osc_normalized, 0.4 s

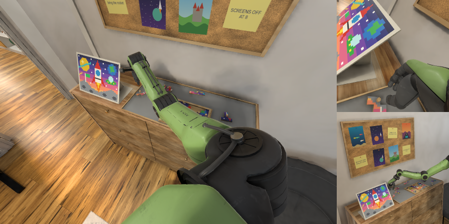R 735 -312 114, -1 -1 -100, 94 -34 0, 18, tips 14 30 124, 24 63 125, 6 63 126, -10 40 66. Base. Head -40 52. Camera 108 -48 622, 47 -39 -79, -64 -77 0

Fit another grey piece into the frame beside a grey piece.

[0.002, 0.003, -0.209, 0.000, 0.000, 0.000, 0.63, 0.000, 0.000, 0.000, 0.000, 0.000, 0.000, 0.000, 0.000, 0.000, 0.000, 0.000, 0.000, 0.000, 0.000, 0.000, 0.000, 0.000]
